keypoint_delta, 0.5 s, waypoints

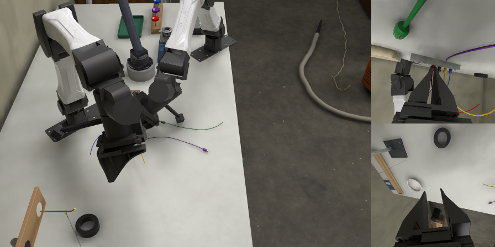R -179 701 533, 17 93 -34, -8 35 93, 34. L -169 874 823, -78 59 -21, 25 0 -97, 6. Camera 1701, -1 72 70, 100 2 0

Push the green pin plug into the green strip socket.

R500500500 L500500500504500485496500514
